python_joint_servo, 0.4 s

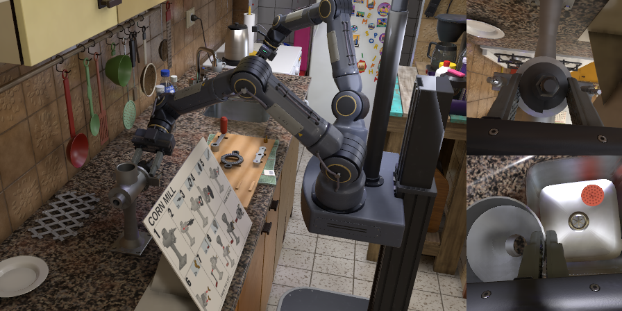R joints 15 17 -33 83 25 53 -60, 477 -525 209, 50 7 -86, 1 -100 -8, 4. L joints -8 51 -3 70 -77 89 -56, 591 353 178, 1 87 -50, -100 -1 -3, 47. Torso joints 551. Base. Camera 68 1459 853, 21 -86 -46, -97 -25 3
right.servo_j([0.264, 0.298, -0.578, 1.440, 0.445, 0.927, -1.039])
right.gripper.move(0.004)
left.servo_j([-0.142, 0.891, -0.046, 1.229, -1.341, 1.549, -0.983])
left.gripper.move(0.047)
torso.move(0.551)
base.move(0.000, 0.000, 0.000)

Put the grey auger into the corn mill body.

right.servo_j([0.266, 0.298, -0.577, 1.439, 0.447, 0.930, -1.040])
right.gripper.move(0.000)
left.servo_j([-0.129, 0.882, -0.053, 1.237, -1.350, 1.534, -0.987])
left.gripper.move(0.034)
